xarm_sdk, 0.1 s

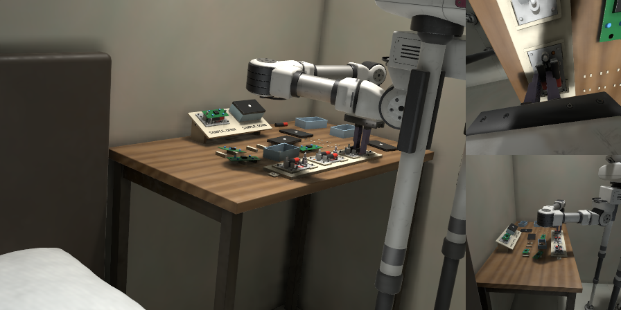R 478 -216 31, 0 3 -100, 100 0 0, 13. Base. Camera -515 1357 480, 67 -70 -27, -70 -71 9
arm.set_servo_cartesian([478.4, -215.9, 30.6, -179.8, -1.7, 89.8])
arm.set_gripper_position(101)
base.move(0.0, 0.0, 0.0)

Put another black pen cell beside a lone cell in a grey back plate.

arm.set_servo_cartesian([478.4, -215.8, 28.6, -179.8, -1.7, 89.8])
arm.set_gripper_position(217)
